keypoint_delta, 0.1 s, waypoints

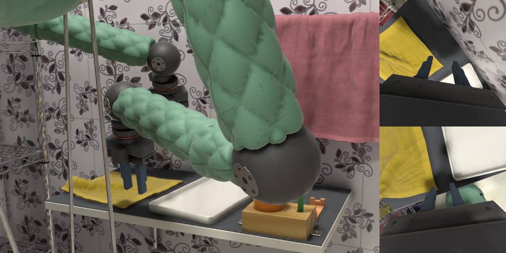R -136 350 1111, 4 98 19, 80 8 -59, 34. L -65 267 1348, 2 96 28, 98 -7 18, 48. Camera 410, 0 19 98, 100 3 0

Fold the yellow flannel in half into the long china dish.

R476499536484503480484504480 L520559486495516430502501503
